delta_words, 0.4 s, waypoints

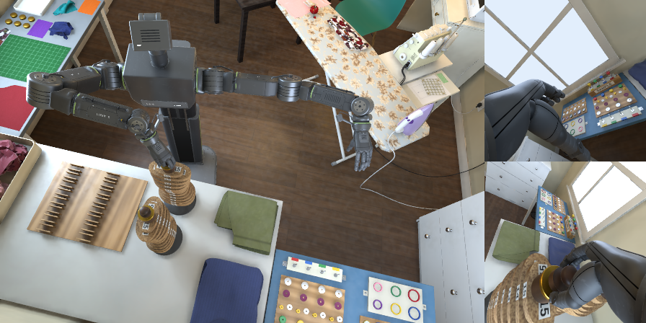R -204 1072 492, -1 100 1, 70 1 -72, 40, tips 12 13 104, 20 65 105, 5 66 105, -8 34 55, -18 33 50. L 508 1008 496, 2 95 -30, -8 30 95, 81, tips 13 10 103, 18 -89 104, 3 -90 105, -11 -90 102, -24 -88 86. Base. Camera 1569, 7 90 42, 100 -8 0

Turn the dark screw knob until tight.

R up 1 near 2 ccw 49 tipright 1 close 11t500505500i500495500m500495500r500500500l500500500 L right 0 tipaway 0 B500500500
